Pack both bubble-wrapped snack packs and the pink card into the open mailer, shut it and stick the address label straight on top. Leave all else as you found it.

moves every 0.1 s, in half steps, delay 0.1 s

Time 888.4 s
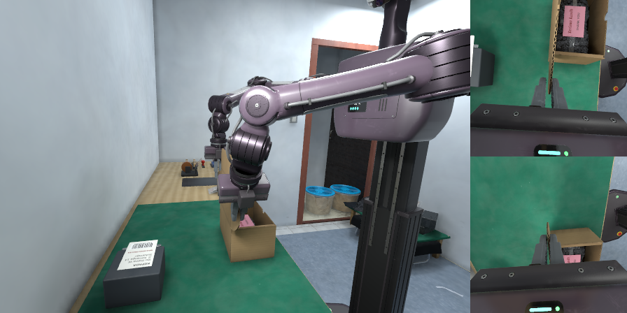C511 R484565460500600500598500521003e528467513 L503566375491590542598500521003e582482337

hold
hold
L507498499500498500500
R507498499500506500500 L509500499500494500500
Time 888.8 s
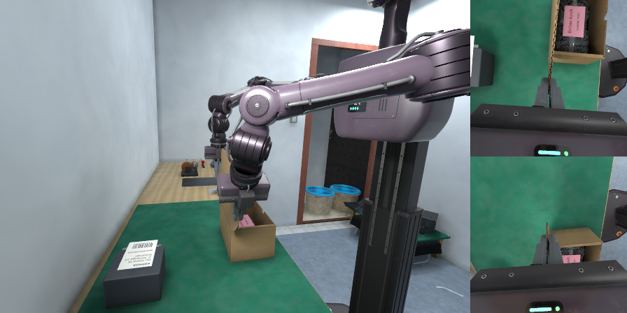C511 R484565460500600500598500521002e528467513 L503566375491590542598500521002e582482337

R511498500500512500500 L513500501500488500500
R515498500500516500500 L518500503500482500500
R517498500500522500500 L522500505502478501500
R522498500500528500500 L523500507502472501500
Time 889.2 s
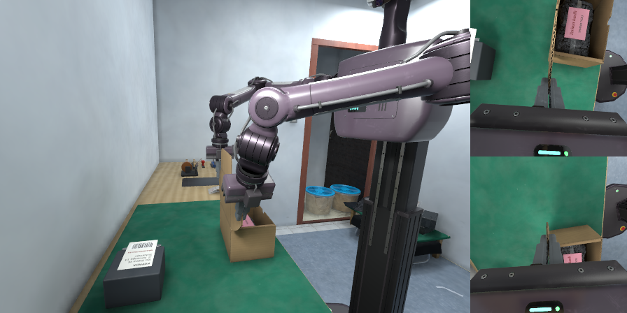C511 R486565460500600500599500511002e529468514 L505566375486590541595500532002e585483332

R524498499500534500500 L526500511503468499500
R525498497500536500500e501498503 L527500513503466499500
R525498497500536500500 L526500515503464499500
R524498495500536500500 L526498517501464498500
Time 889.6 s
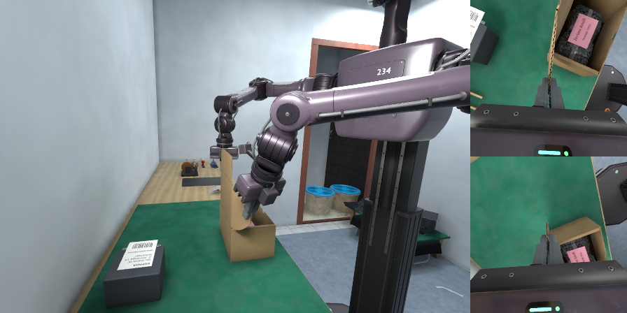C511 R491565460500600500599500485002e530468517 L510566377476590536584500555002e593487324

R525498493500536500500 L526498517500466500500
R523498490500536500500 L523498518502466501500e513512490
R523498490500536500500 L520498519502466501500e506510496
R523498490501536498500 L520498521502466501500e501512503
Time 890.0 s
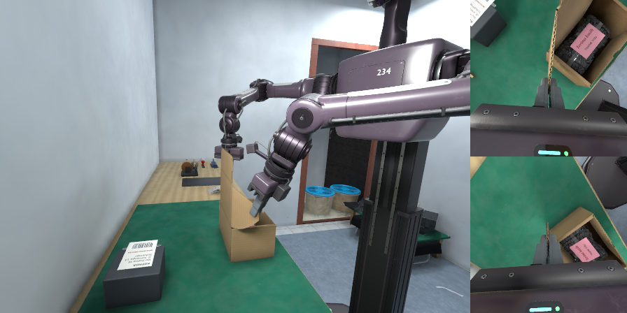C511 R496565459500600500591500458002e531469518 L514566381467590528565501576002e598491320

R522498487501536498500 L517498522502466501500
R522498487500536500500e494494489 L516500524502466501500
R521498485500534500500e493498486 L514498525502466501500
R519498484500534500500e492504484 L514498525502464501500
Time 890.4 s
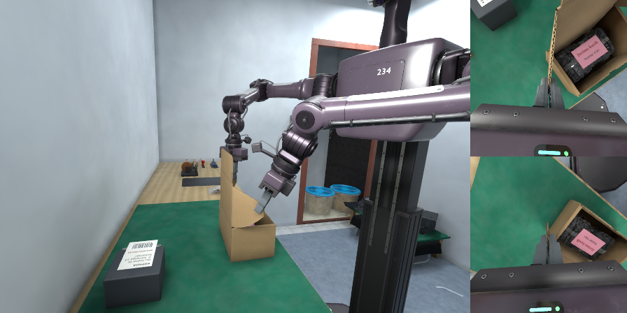C511 R500565456500600500576500435002e531470518 L518566386460590518542501591002e598493321

R518498482500536500500e492504488 L511498526502466501500
R516498481501536498500 L508498527503466499500
R516498481500534500500 L507500526502466501500
R516500481499534502500 L507500526501466503500
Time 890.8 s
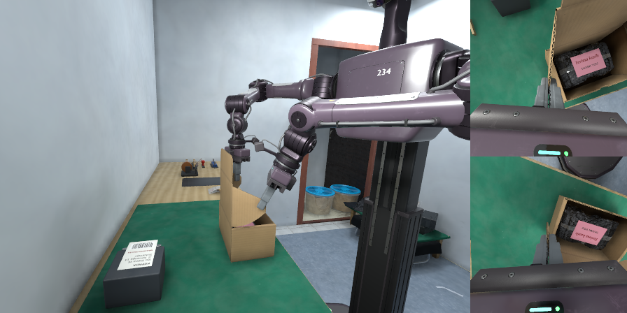C511 R503565452500600500555500416002e530470516 L519566392457590506515500599002e594496326

R515500478498534504500 L508502527500466504500
R516502481498534506500 L508504527501468507500
R516504481496532509500 L507508525500470511500
R518510483496526516500 L511512522500474517500
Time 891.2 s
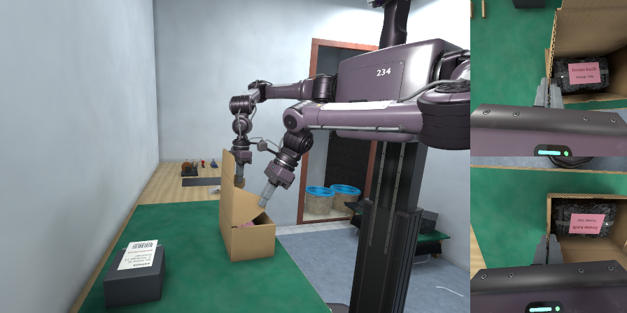C511 R506566448496600499530500405002e529471515 L520567398453588494488501599002e589500335

R520514489494520519500 L511518520498480521500e496518520
R522518494492514525500 L514522514498488527500e504512506
R520522498492506529500 L518526509496494531500e513512488
R519524501494500532500 L519530506493500534500e505492483
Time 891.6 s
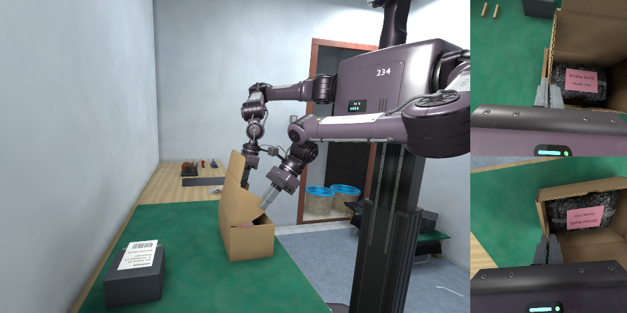C511 R509569446481598496517499401002e531474517 L521570401441580485475500597002e587504340

R516526502495496535500 L519532501493504534500
R514526503496494531500 L518530499492508529500
R511520505497496524500 L512526498492508525500
R507510503498498514500 L507516499496504516500
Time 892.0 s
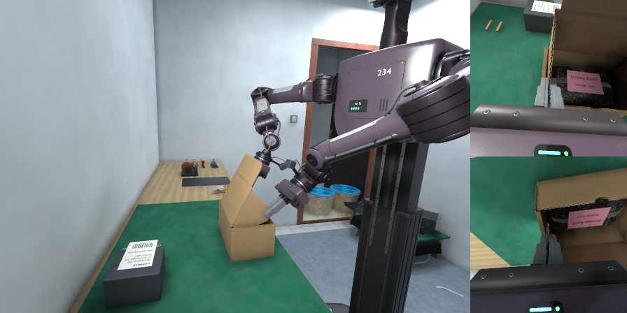C511 R512575447455589490519499402002e534478522 L525577401422560481476499597002e585498339

hold
R501498498
hold
R503500499501500498540
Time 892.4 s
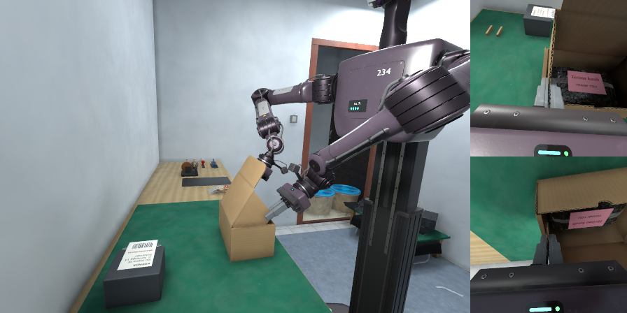C511 R513576447451586489519499402002e535479523 L525579401419556481477499597002e582494342

R502500501501500498540
R502500501501500498540e492492493
R503498499501500498540e493494491
R503498499502500501540
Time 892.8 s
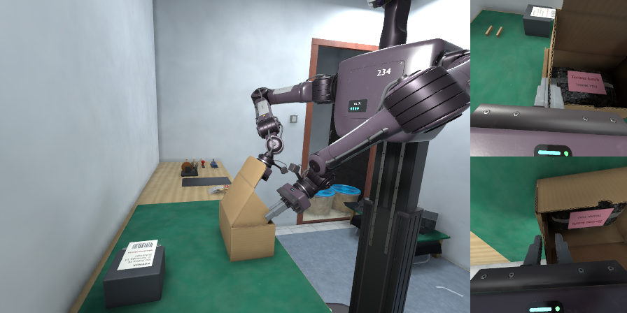C511 R513576447451587489519499402029e535478523 L525579401419556481477499597002e581494343

R504500500502500501538
hold
hold
hold
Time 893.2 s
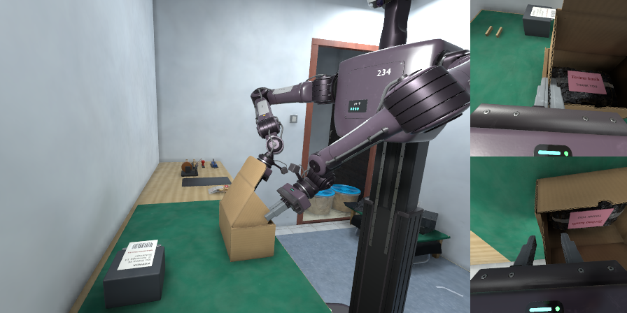C511 R513576447451587490519499402042e534478522 L525579401419556482477500597002e581494342

hold
hold
hold
hold
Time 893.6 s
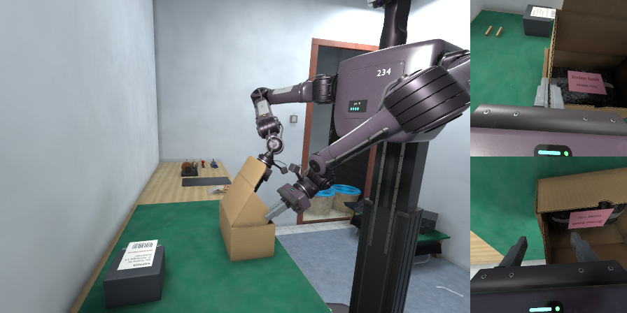C511 R513576447451587490519500402074e534478522 L525579401419556481477499597002e581494342

R514478503
R529448508
R526442515500490500500
R511454522501474498500
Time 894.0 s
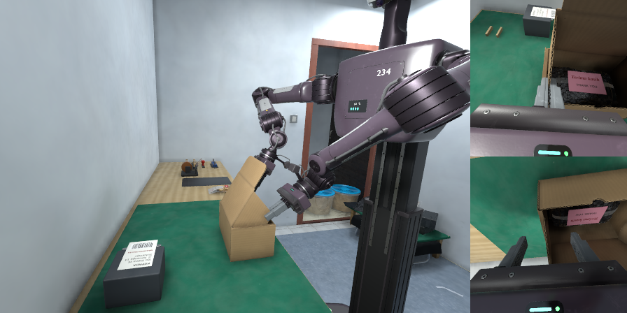C511 R516569448451587489521499402074e536477524 L525579401419556481477499597002e581494342

R499464528503466499500
R495468528502464501500
R491470527502464501500
R491472522503462499500
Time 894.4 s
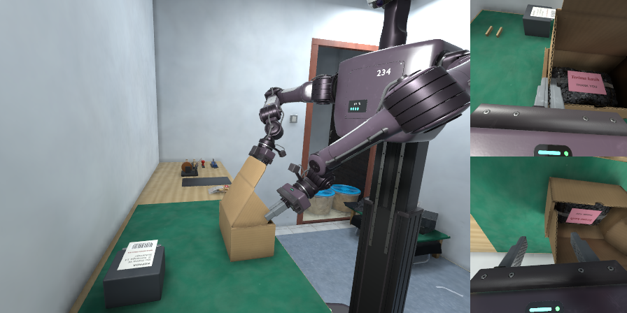C511 R516562455456587479545500411074e554475540 L525579401419556481477500597002e581494342

R487470516503462499500
R484468513503464499500
R480468507503464499500
R476468501501464498500
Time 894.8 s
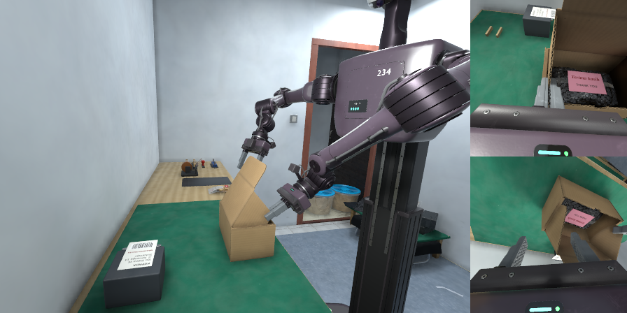C511 R512555459465588469568501427074e567475546 L525579401419556482477500597002e581494342

R472466495501464498500
R468464487503464499500
R466464482503464499500
R466464482503464499500
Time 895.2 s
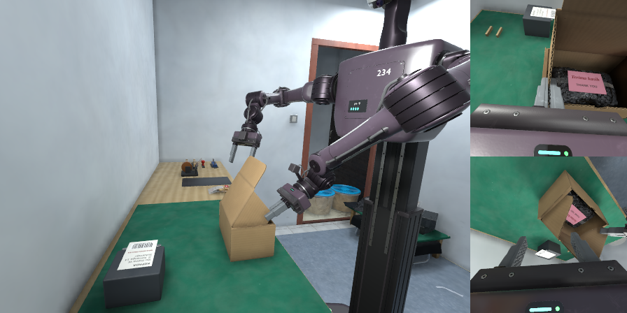C511 R506549458475589462584501446074e564475545 L525579401419556481477500597002e581494342

R469466481502464501500
R472468478502464501500
R481472466503466499500
R489476452503466499500
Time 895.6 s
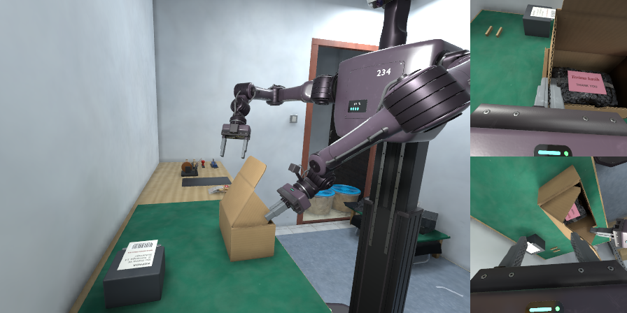C511 R498541452488590457597501476074e555473540 L525579401419556481477500597002e581494342

R499484433502468501500e439478449
R512492412502470501500e433476441 Le504502495
R521498401503470499500
R525498396503470499500
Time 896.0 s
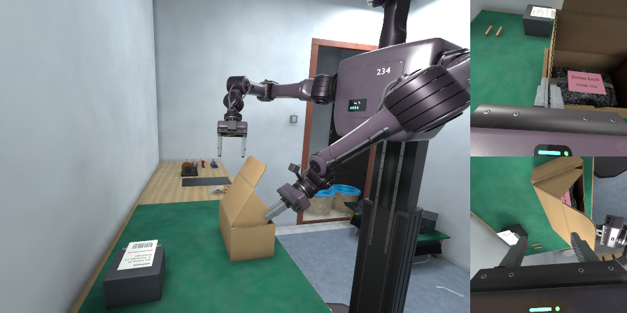C511 R497538439498590457600501498074e541469530 L525579401419556481477499597002e582494342

R528500405500472500500
R532508427500478500500
R539514457500486500500
R546522488e498500495
